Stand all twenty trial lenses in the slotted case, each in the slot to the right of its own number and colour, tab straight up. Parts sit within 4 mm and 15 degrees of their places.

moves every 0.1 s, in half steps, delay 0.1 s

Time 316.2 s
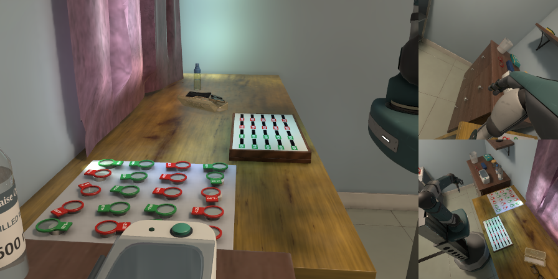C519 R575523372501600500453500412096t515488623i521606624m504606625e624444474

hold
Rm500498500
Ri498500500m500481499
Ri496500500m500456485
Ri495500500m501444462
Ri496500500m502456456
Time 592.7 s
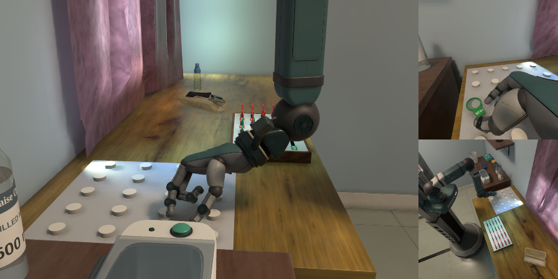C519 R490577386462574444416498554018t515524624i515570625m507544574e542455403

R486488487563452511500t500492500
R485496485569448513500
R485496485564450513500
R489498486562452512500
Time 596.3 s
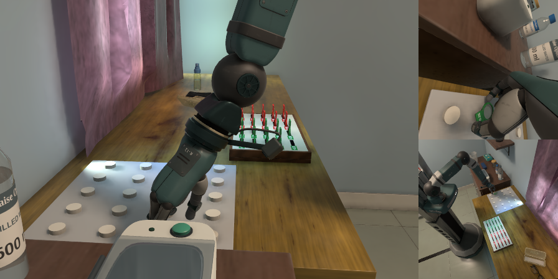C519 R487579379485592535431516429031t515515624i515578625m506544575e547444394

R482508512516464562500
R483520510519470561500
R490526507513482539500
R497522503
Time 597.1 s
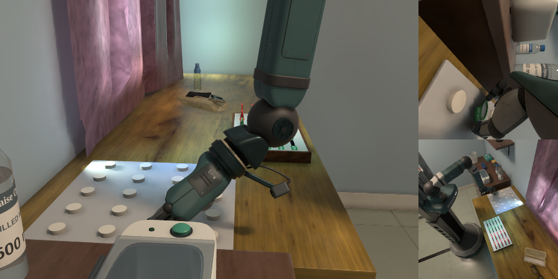C519 R482582381450579536442499419031t515515624i515578625m506544575e544454393

R493494506466544463500
R495496506469544471500
R495498506470542478500
R494498504474536484500
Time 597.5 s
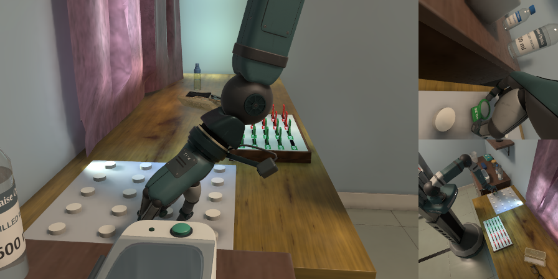C519 R482582382482595525418499443031t515515624i515578625m506544575e545449396

R496498494
R503500484502494501500
R505502478514476508500
R503502477520468513500
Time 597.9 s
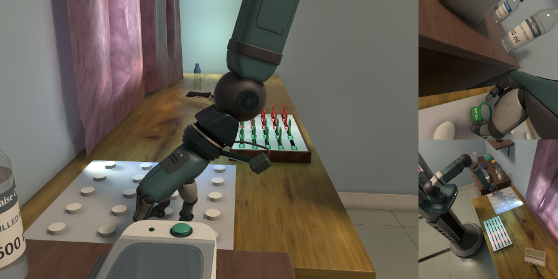C519 R482582380487597520414499448031t515515624i515578625m506544575e545449396

R504500480521466516500
R507498485524464520500t500506500i500495500
R519504497532456536500
R532510508538452552500i500495500
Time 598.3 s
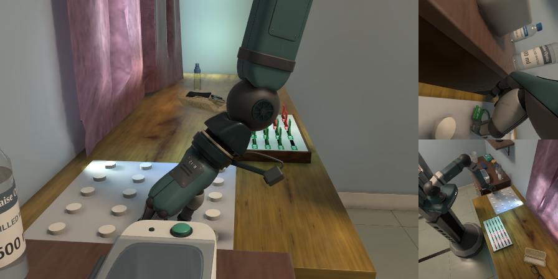C519 R483582377466589531432499427028t515517624i515576625m506544575e545450393

R524506506525468537500t500504500i500495500
R510502502t500501500i500498500
R502502501501498503500t500505499i500495499m500500498
Rt500501500i500498500m500500499
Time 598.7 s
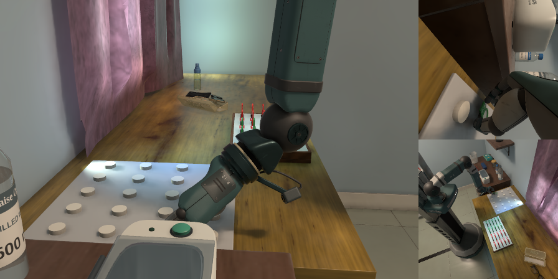C519 R486583378442574534448499415021t515522624i515572625m506544575e545455391

Rt500504499i500495499m500500499
Rt500501500i500499500m500500501
R503500499499500502500t500499500i500501500
R503502497500498504500t500502500i500498500m499500500
R503502499500498504500t500503501m500500501
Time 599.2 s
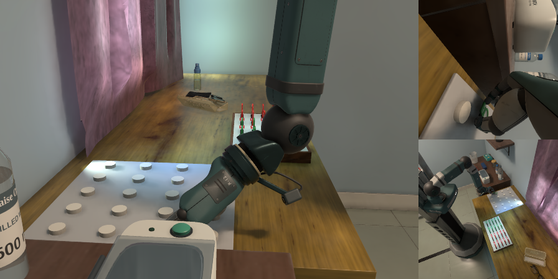C519 R486583378441573534448498415017t515524624i516569625m506543574e545455391

hold
Rt500504500i500497500
Rt500505500
Rt500505500i500497501
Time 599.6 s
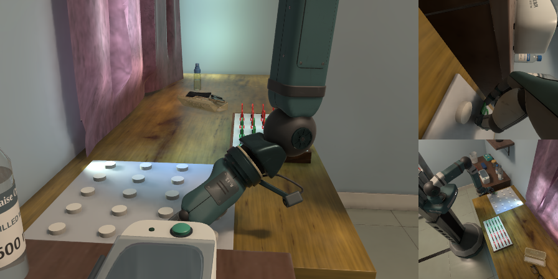C519 R486583378440572534448497414012t515528624i516566625m506543575e545456390

Rt500504500i500497500
Rt500501500i500499500m500500499
Rt500504498i500496498m500500498
Rt501508497i501492497m500500497
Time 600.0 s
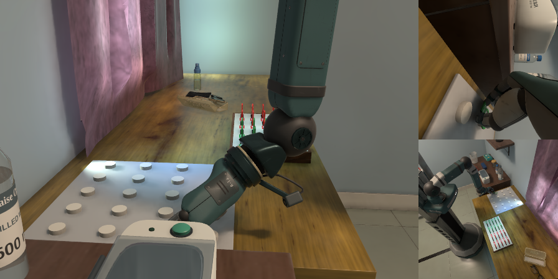C519 R486583378440572534448497414009t515530625i516565626m506543574e545456390

R500498500t500510497i501491497m500500497
R500488500m500500497
R503470503498502499500m500500497
R512438518490510498500t501509498m500500497
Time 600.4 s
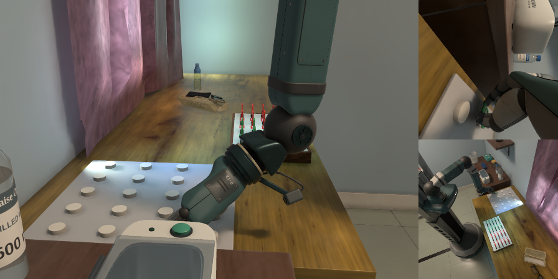C519 R486581378440572534448497414008t515531624i516564625m506544571e545455390

R524414539481522494500m500500497
R538426567468536488500
R550452590458550486500m500500497
R554474599454556486500
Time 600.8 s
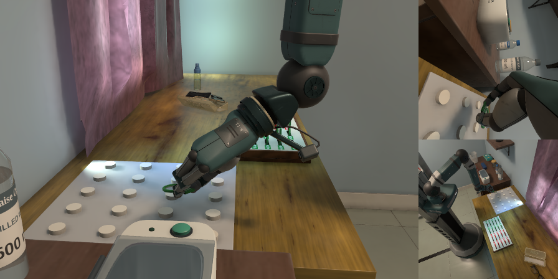C519 R493566388451582531431486429008t515531624i516564625m507544568e548439396

R556484600455556489500
R556490600456558491500m500500497
R554496599455560493500
R553500596456560496500
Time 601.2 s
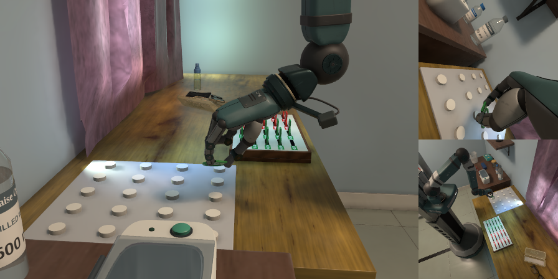C519 R507563408469594516408474472008t515531624i516564625m507544565e549432409

R554500594457560498500m500501499
R554500594459560499500
R554502594460560502500
R555502592461562504500
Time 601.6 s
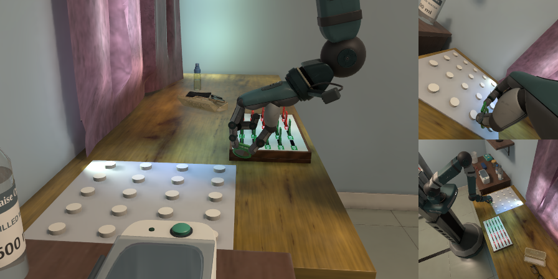C519 R519563427473596497406474524008t515531624i515564625m507545563e549433425

R557502589460562506500
R558502587462562507500
R557502589463562510500
R558504587464562512500
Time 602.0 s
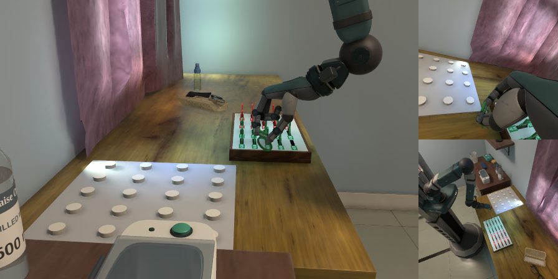C519 R531563444462591483430485570008t515531624i515564625m507545563e552435442

R558504585465562515500
R558504585467564516500
R558506585468564518500
R557508583470562519500
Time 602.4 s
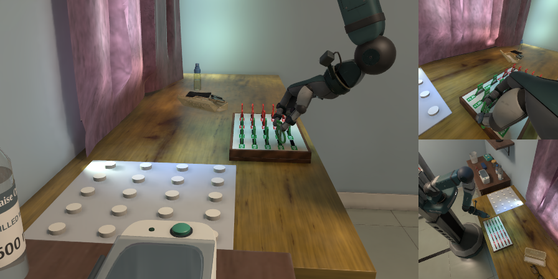C519 R542563462443580482472502596008t515531624i515564625m507545563e559438459

R555510577471560520500
R542514558480544515500
R526518536490526509500
R512514516494512504500
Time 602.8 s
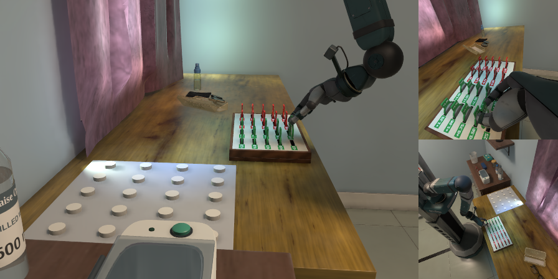C519 R552565476428569493508519598008t515531624i515564625m507545563e568443472

hold
hold
hold
R500506500
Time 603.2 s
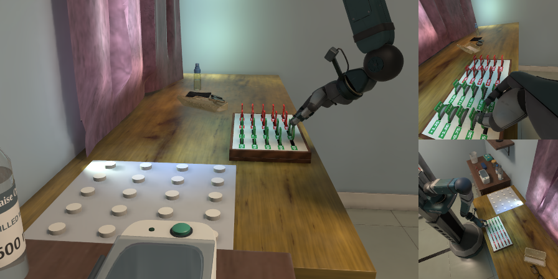C519 R553567477427568494511521597008t515531624i515564625m507545563e569444474

R500512500499500497500
R500518500
R503522499
R501520498
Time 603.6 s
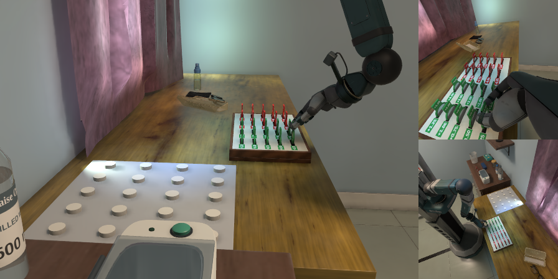C519 R553570477428569493511521597008t515531624i515564625m507545563e568446474

R500514500t501507498i501494499
R500508500t500502500i500498500
R500504500t500499500i500501500
Rt500496500i500503500
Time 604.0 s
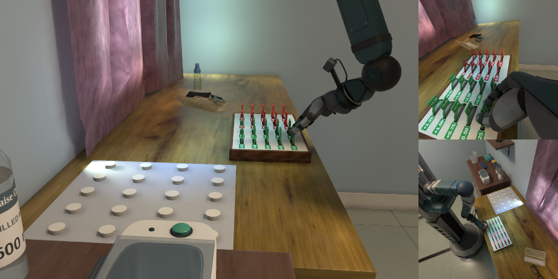C519 R553573477428569493511521597009t515531624i515565625m507545563e568450475

Rt500496500i500503500
hold
Rt500496500m500499504
Ri500501500m500500506
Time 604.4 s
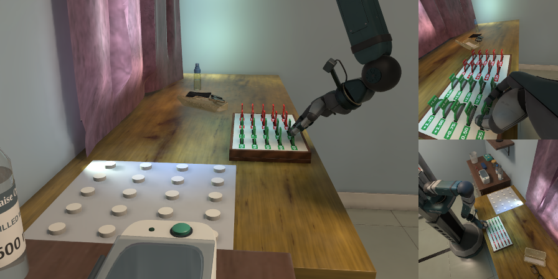C519 R553573477428569493511521597014t515527624i515568625m507545563e568450475

Rm500500506
Ri500501500m500500503
Rm500500502
Rm500500502
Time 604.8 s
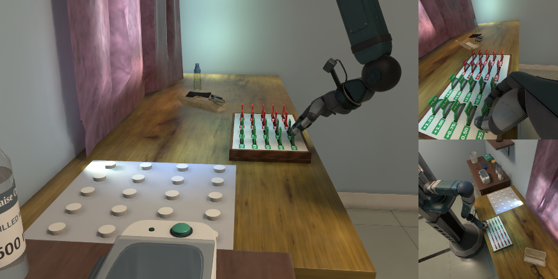C519 R553573477428569493511521597017t515525624i515569625m507544569e568450475

hold
Rm500500502
Rm499500502
Rm499500502
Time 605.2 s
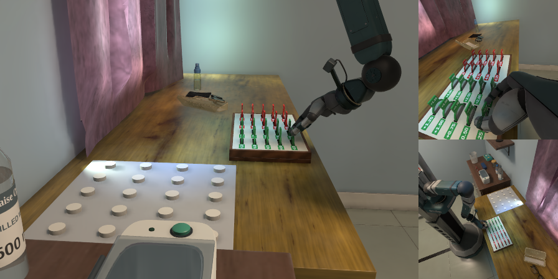C519 R553573477428569493511521597017t515525624i515569625m507544571e568450475

Rm500500502
Rm500500502
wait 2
R499496493500498500500
R499492487
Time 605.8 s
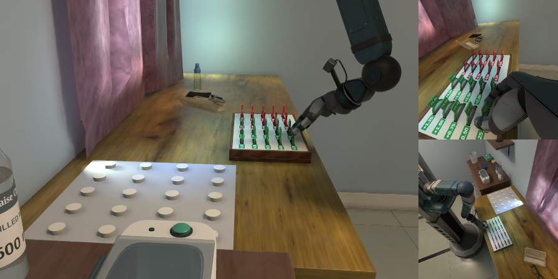C519 R553573477428569493511521597017t515525624i515569625m506544574e568450475

R501492487500498500500
R501494494500498500500
R500490500
R500482504500500500500
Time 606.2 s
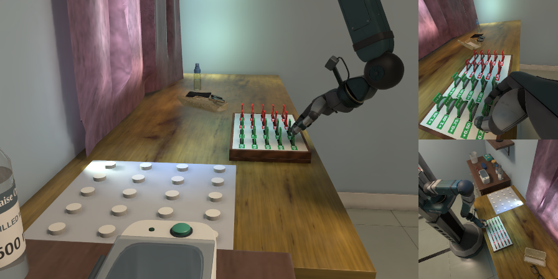C519 R553571475428569492509521597017t515525624i515569625m506544574e567449474

R500470504
R501460503501502503500
R508452512503508508500
R517450525506514516500t500493500i500506500
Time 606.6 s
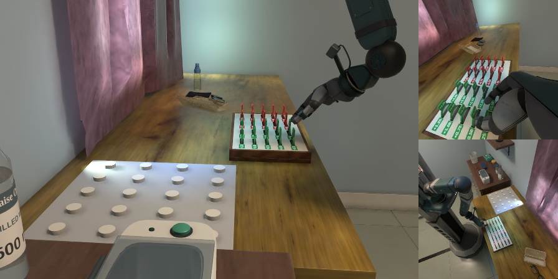C519 R553564476427568494511521597017t515525624i515569625m506544574e568443473

R531466544514524528500t500481500i500518500
R537486558519532537500t500470500i500529500
R534498552516526533500t501472499i500528499
R524502535512518523500t500479498i500519498
